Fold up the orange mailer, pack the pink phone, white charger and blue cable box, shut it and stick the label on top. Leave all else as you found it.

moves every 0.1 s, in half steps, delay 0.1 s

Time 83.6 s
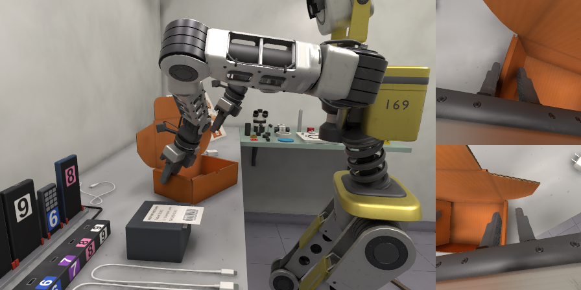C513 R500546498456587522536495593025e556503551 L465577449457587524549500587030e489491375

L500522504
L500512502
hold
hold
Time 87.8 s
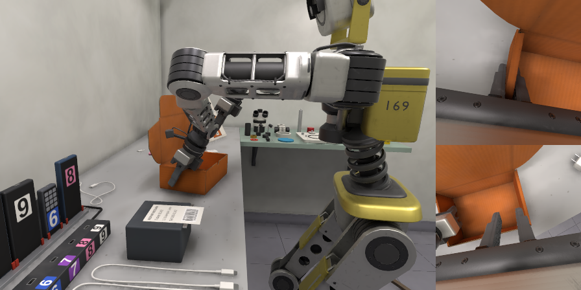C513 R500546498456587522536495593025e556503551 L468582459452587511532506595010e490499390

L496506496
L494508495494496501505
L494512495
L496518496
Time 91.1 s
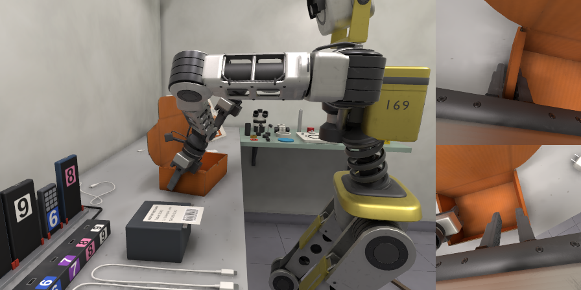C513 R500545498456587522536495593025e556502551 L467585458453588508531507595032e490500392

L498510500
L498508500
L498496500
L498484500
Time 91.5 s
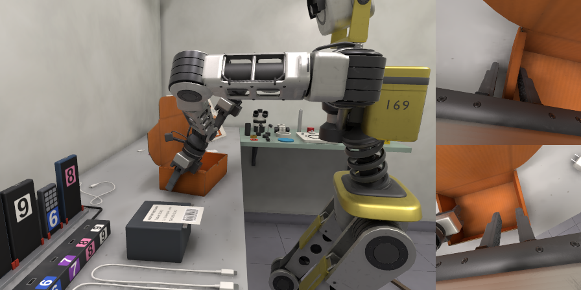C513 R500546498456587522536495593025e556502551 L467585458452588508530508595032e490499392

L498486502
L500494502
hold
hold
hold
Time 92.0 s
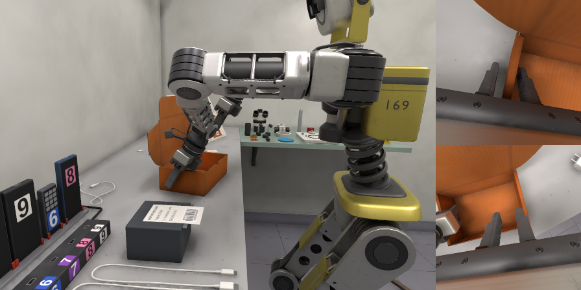C513 R499545498456587522536495593025e556502551 L467583458452587508530508595032e490498392

R517472470497488494500 L500458500
R535442439491476487500 L500416498
R542430428490472485500 L500400486e501434470
R539438436489472487500 L501406472e504432460
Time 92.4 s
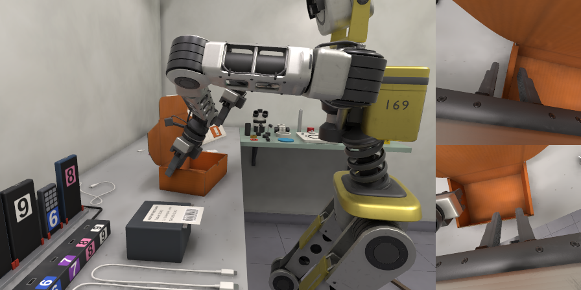C513 R506535488460591512522497597025e552497548 L467568457451587508530508595032e490489388

R524464460495482491500 L501416454
R509488487498494496500 L503430436
L503444422
L503458414
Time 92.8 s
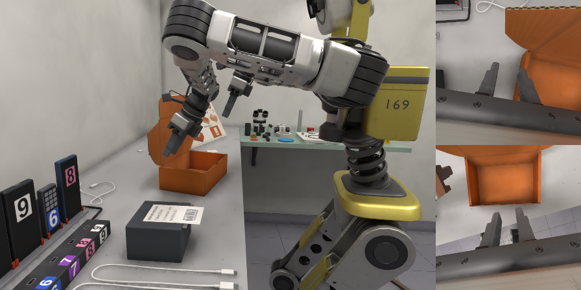C513 R509530483463593506514499599025e550494547 L467552444451587508530508595032e492479372

L504478408e523484404
L504494410e526492410
L502500444
L500500482
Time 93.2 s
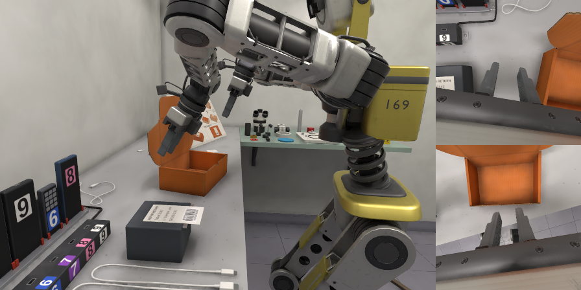C513 R509530483463593506514499599025e550494547 L468549426451587509530507595032e497477354

hold
hold
hold
hold
hold
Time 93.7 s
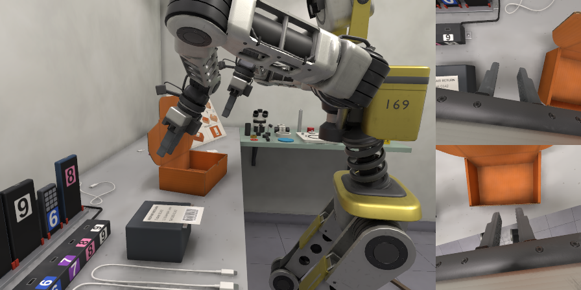C513 R509530483463593506514499599025e550494547 L468549426451587508530508595032e497477354

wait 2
B503500505
B513500519
R498500498 L498502498 B525501536
R494502497 L496504498 B534502549
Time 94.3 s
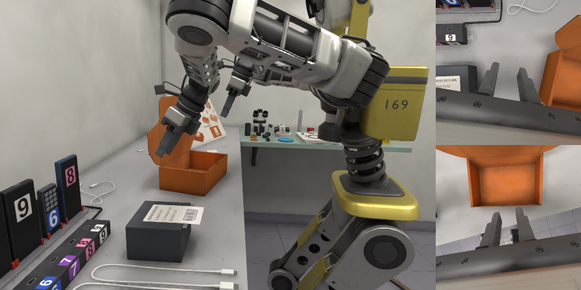C513 R504530481463593504511499599025e538494546 L465548423451587506526508596032e496477350

B537502554
B533501549
B524500536
B511500518
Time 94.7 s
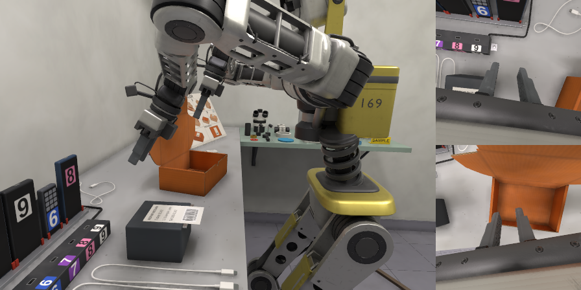C513 R481531469463593499495499600025e507494540 L452549406451587499511508599032e494477340

hold
R504498502
hold
hold
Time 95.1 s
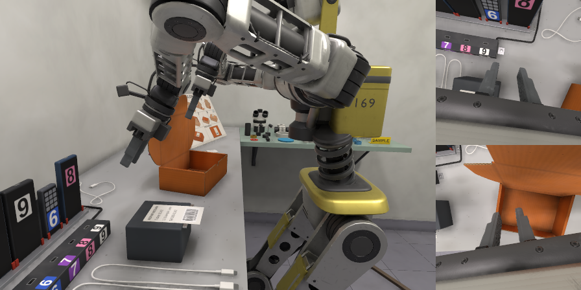C513 R480530468463593498494499600025e507494539 L452549404451587498510508599032e495477339

hold
hold
R516500542500500500540
R527498583500500500540
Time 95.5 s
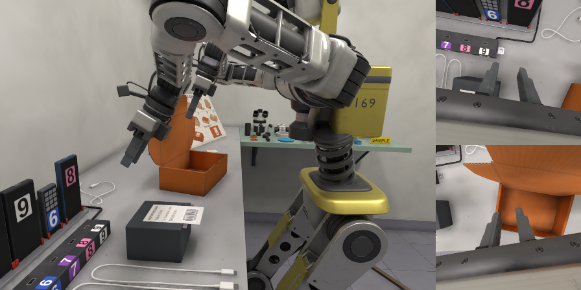C513 R481530471463593498494499600034e510495543 L452549404451587498510508599032e495477339

R527494602500500500540
R519492601500500500537
R515492600
R517492602
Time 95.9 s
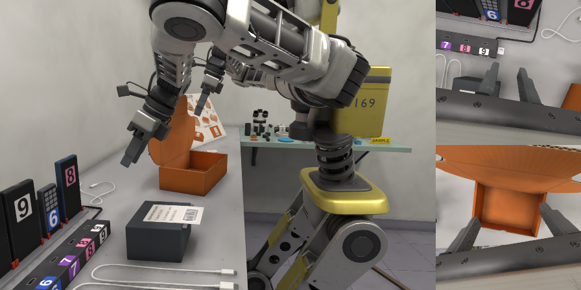C513 R486529494463593498493500600101e535497559 L452549404451587498510508599032e495477339

R525494601
R534498598
R544502593
R548504592
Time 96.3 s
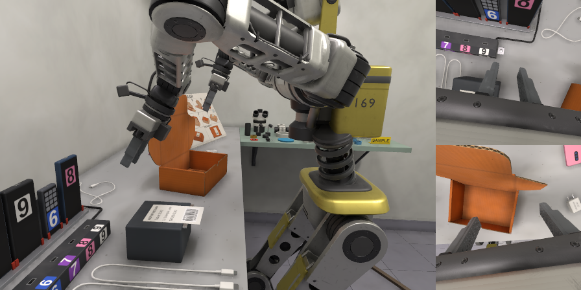C513 R493528515463593497494500600101e565496563 L452549404451587498510508599032e495477339

R546508592e623502481
R536512592
R504518589
R469526583
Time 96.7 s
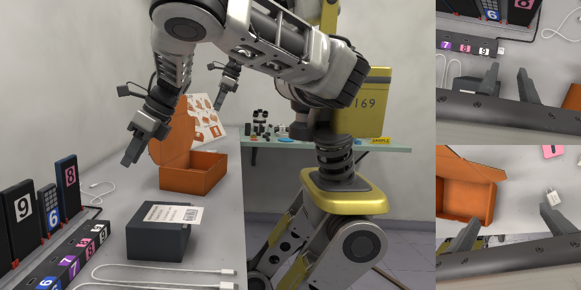C513 R499531535462593497494500600101e587496559 L452549404451587498510508599032e495477339

R440536568
R424542552
R417544545
R415544543
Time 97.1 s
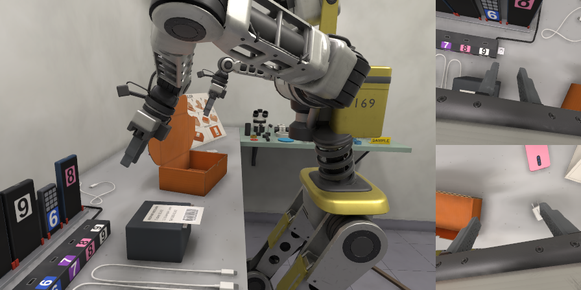C513 R484540549463593497494500600101e575496562 L452549404451587498510508599032e495477339

R415542543
R415542543
R415542543
R415544543
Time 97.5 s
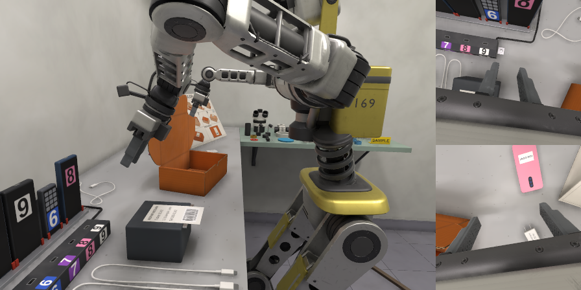C513 R466549559463593498494500600101e558499563 L452549404451587498510508599032e495477339

R415544543
R415544541e415516485
R415544539e408514478
R417548537
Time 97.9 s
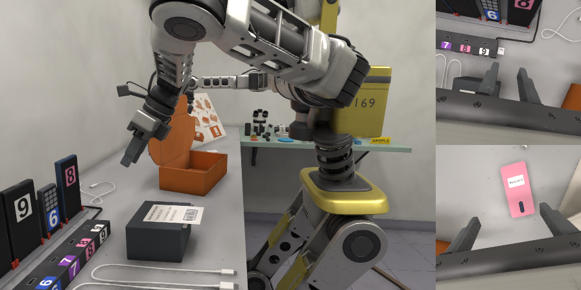C513 R448559569463593498494500600101e540503560 L452549404451587498510508599032e495477339

R434564529
R458574518
R479550506
R492518499
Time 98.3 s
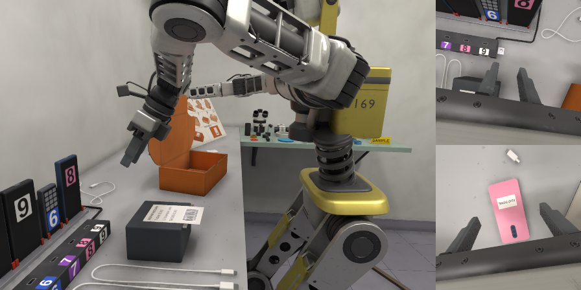C513 R439572574463593498494500600101e527509554 L452549404451587498510508599032e495477339

hold
hold
R501546494500498500500
R503588492500496500493
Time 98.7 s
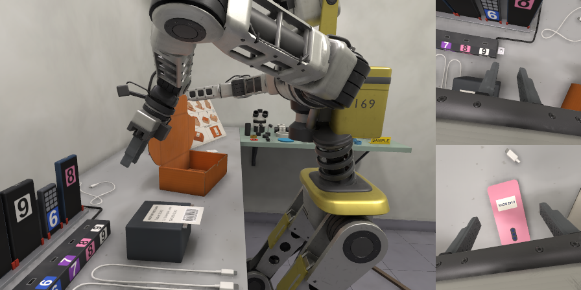C513 R438576573463593498493500600101e526510554 L452549404451587498510508599032e495477339

R503576494
R502540498
R500514500500500500493
R500504500
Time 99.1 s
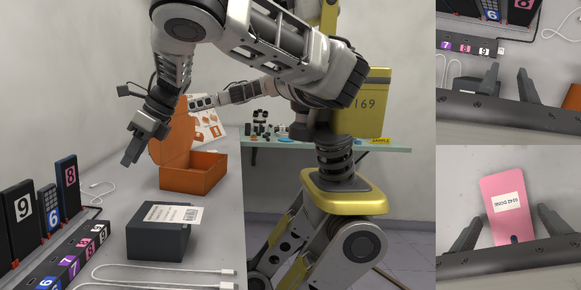C513 R439587573463593497492500600087e525515552 L452549404451587498510508599032e495477339

hold
R500500500500500500493
hold
R500500500500500500493
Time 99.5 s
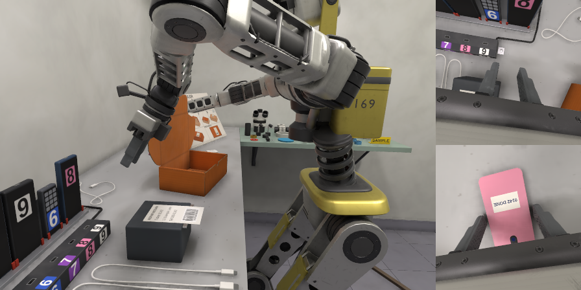C513 R439587573463593497492500600080e524515552 L452549404451587498510508599032e495477339

hold
R500500500500500500493
hold
R500498500
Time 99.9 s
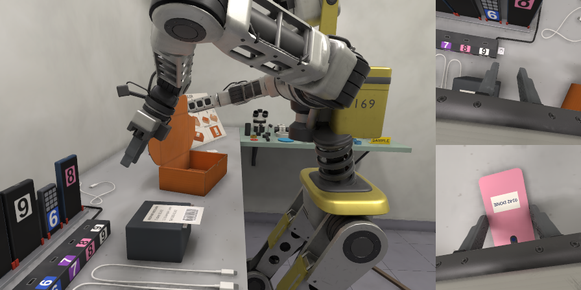C513 R439587573463593497492500600071e524515552 L452549404451587498510508599032e495477339

R500488500
R500474500500500500493
R500450500500500500504
R500436500e511466513
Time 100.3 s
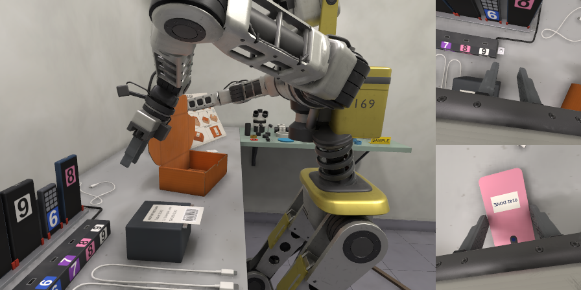C513 R439581573463593497492500600070e526513553 L452549404451587498510508599032e495477339

R500456500
R500484500
hold
hold
R500498500
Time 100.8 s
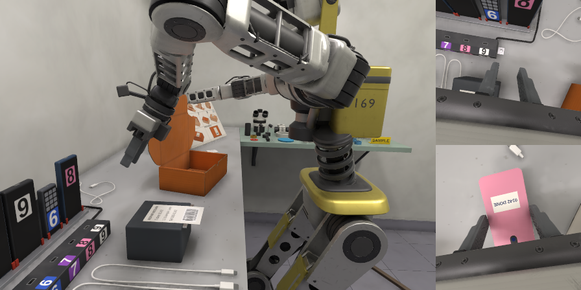C513 R439576573463593497492500600071e527510554 L452549404451587498510508599032e495477339

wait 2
R521472476
R544444450
R553430441
R548438445
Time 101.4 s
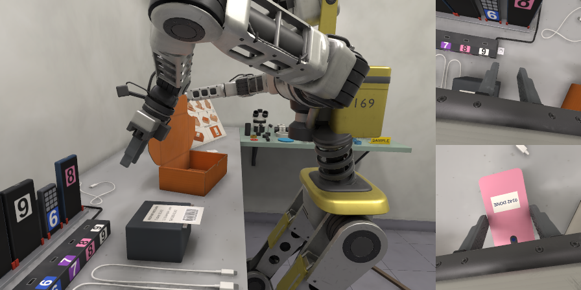C513 R445568566463593498492499600071e538505559 L452549404451587498510508599032e495477339

R530462467498500500500
R511486489
hold
hold
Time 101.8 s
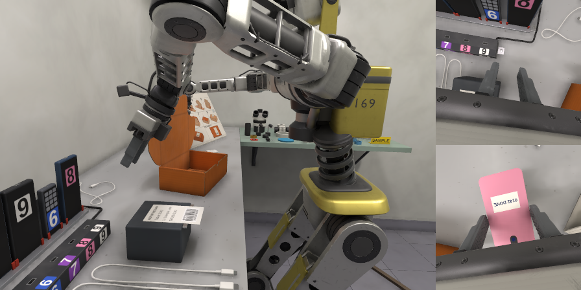C513 R450561560463593497492500600071e542503561 L452549404451587498510508599032e495477339

B497500495
B490500481
B482501464
R506498505 L504498502 B476501454
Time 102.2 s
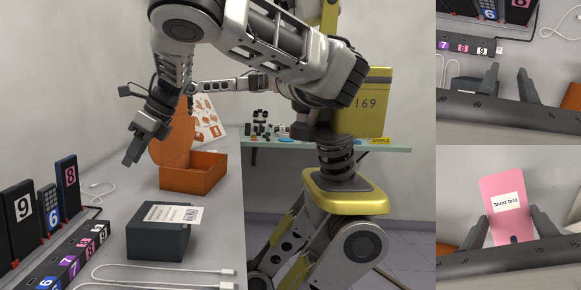C513 R457562564463593498496500600071e553503562 L453549409451587500513508599032e494477343

L502498502 B477501456
B484500469
B492500487
R494500495 L496502496 B489500494
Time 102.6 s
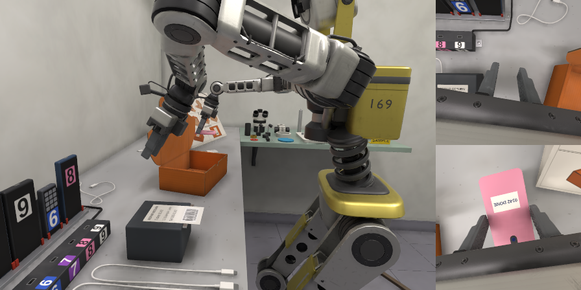C513 R483561576462593502507500600071e574503562 L461549422451587505525508597032e493477351

B475501490
B462501483
B458500481
B466500485
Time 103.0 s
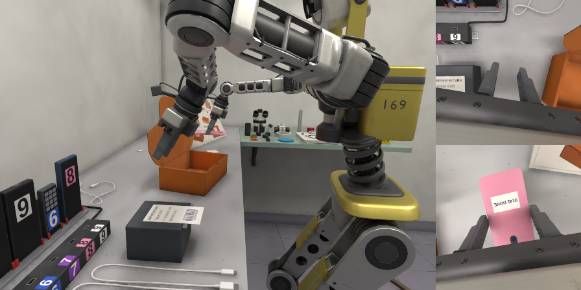C513 R499561576463593504511500599071e593503559 L472549423451587507528508596032e503477351

B482500492
hold
L496504502
hold
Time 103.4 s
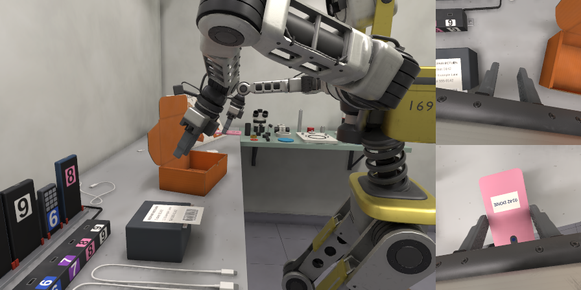C513 R509562576463593505513500599071e599503558 L478549424451587508530508595032e507477351

hold
hold
hold
R491500469500476496500
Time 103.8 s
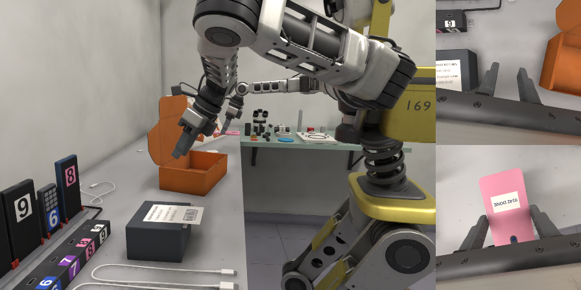C513 R509562576463593505513500599071e599503558 L478549424451587508530508595032e506477351

R485498436503450490500
R480498423503442490500
R480498423501442492500
R482498426501442494500
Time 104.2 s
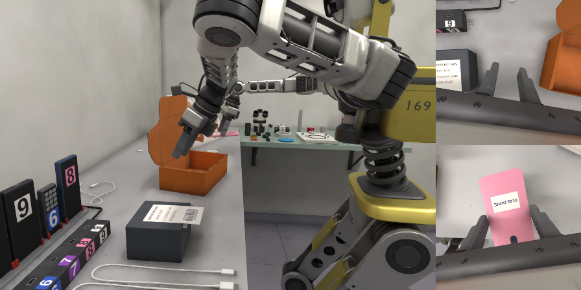C513 R505562561470595492472499596071e593504557 L478549424451587508530508595032e506477351

R482498428498442496500
R482498428498442498500
R484498426496442500500
R484498426496442504500e465500492
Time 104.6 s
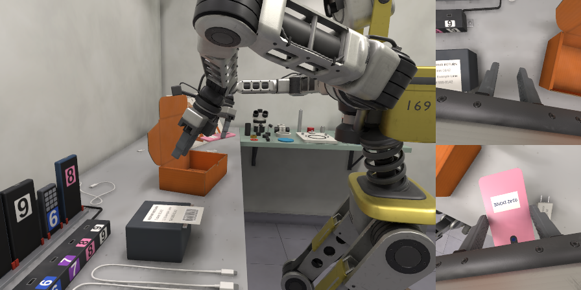C513 R501561545478595479433501574071e585506556 L478549424451587508530508595032e506477351

R482498426493442505500
R482496426493442505500
R482498426493446505500
R479498419495464506500
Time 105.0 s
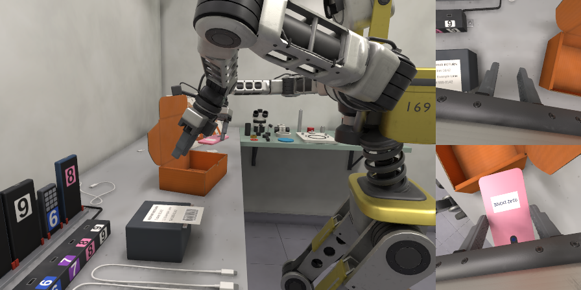C513 R497561528487593467408501539071e576507553 L478549424451587508530508595032e507477351

R474498411498482504500
R470496404
R470496402e452498475
R470496402e449498470
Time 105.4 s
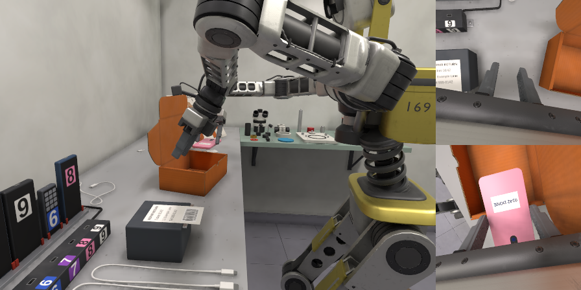C513 R491561507488593465405500531071e566508548 L478549424452587508530508595032e506477351

R470498402e447502466
R472504402e446502462
R474512409
R483544438
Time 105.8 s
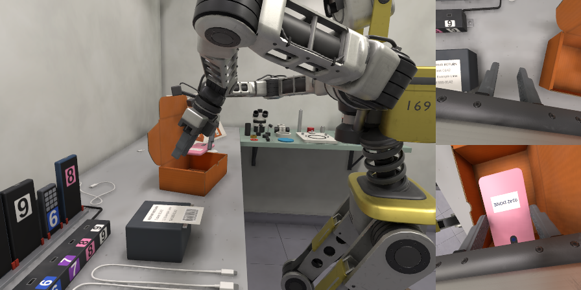C513 R485562486488593465405500531071e555509540 L478549424451587508530508595032e506477351

R491578471
R497596492498500500500
R500596500
R500570502
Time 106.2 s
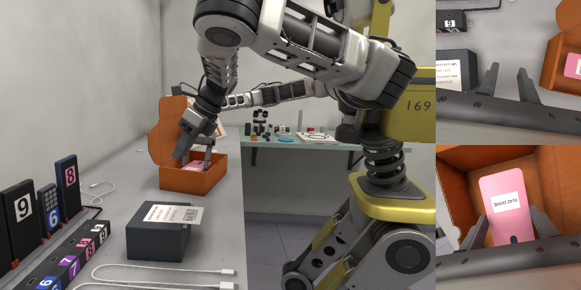C513 R484581482488593464405500531071e553518535 L478549424451587508530508595032e506477351

R500538502500500500514
R500514500
R502504500
hold
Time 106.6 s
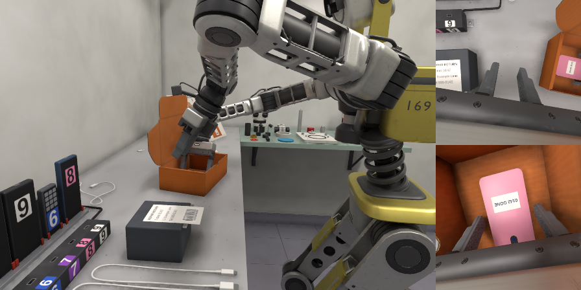C513 R484586482488593464405500531085e553521534 L478549424451587508530508595032e506477351

hold
hold
R500456500e499472510
R500414502500500500484
R508402517502504498500
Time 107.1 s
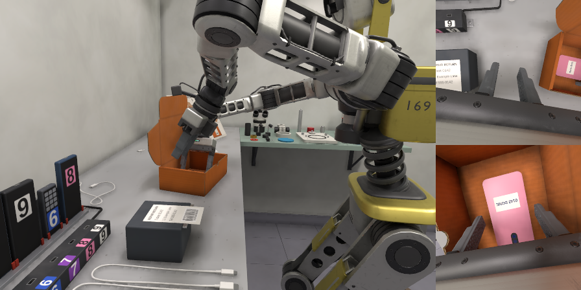C513 R484577482488593464405500531069e553516536 L478549424451587508530508595032e506477351

R516414534505510494500
R528436559505518490500
R538464579507522489500
R542482591509526487500e546476537
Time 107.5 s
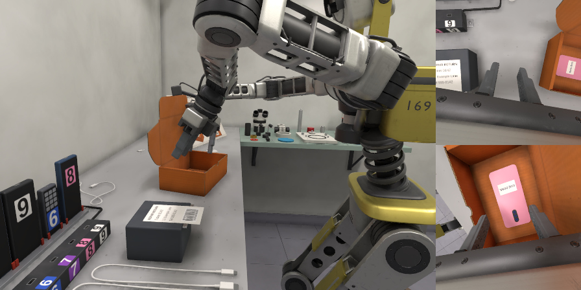C513 R489563495489595470410504543069e560508544 L478549424451587508530508595032e506477351

R540490595509528487500e550476536
R532496598509526489500
R525500601509526489500
R513502604509528489500
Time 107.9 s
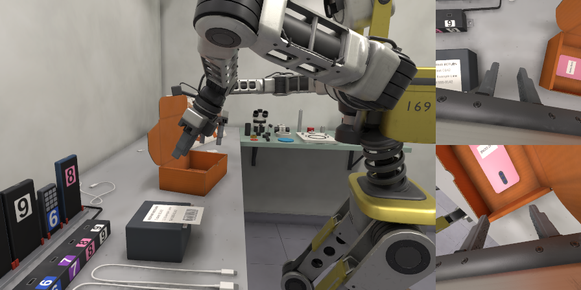C513 R497561516493597479421507561069e570505550 L478549424451587508530508595032e506477351

R503504605511528489500
R497506604511526491500
R497508604511528493500e496492500
R497508604513528493500e494492497
